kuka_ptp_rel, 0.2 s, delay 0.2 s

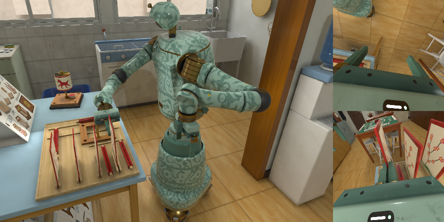R joints 69 -4 -77 67 -85 33 -60, 490 264 153, 1 95 -32, 100 -1 0, 3. L joints 119 122 -102 134 129 -123 55, 239 486 176, 1 -1 -100, 0 100 -1, 110. Torso joints 269. Base. Camera 581 1118 717, -33 -81 -48, -93 37 2

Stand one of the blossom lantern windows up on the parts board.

R: PTP_REL {A1 -2.33, A2 0.32, A3 1.70, A4 0.13, A5 1.56, A6 -0.02, A7 -4.02}
R: GRIP(0.0)
L: PTP_REL {A1 0.02, A2 0.01, A3 -0.03, A4 -0.04, A5 -0.01, A6 0.01, A7 -0.05}
